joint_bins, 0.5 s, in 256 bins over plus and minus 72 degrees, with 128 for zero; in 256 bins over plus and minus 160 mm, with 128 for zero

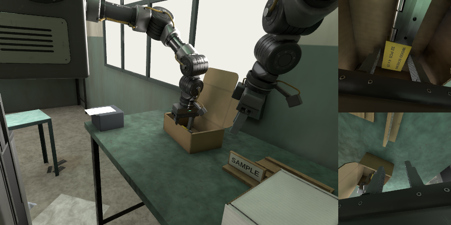R joints 99 40 -115 108 -51 8 29, 503 -202 172, 0 34 -94, -77 -60 -22, 44. L joints 87 -1 -129 77 -61 3 -101, 525 112 21, 0 17 -98, -100 1 0, 60. Torso joints 800. Base. Camera 95 -570 372, 44 84 -33, 89 -45 6

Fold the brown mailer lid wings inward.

128 128 128 128 128 128 128 101 139 131 134 140 122 132 133 140 128 128 128 128
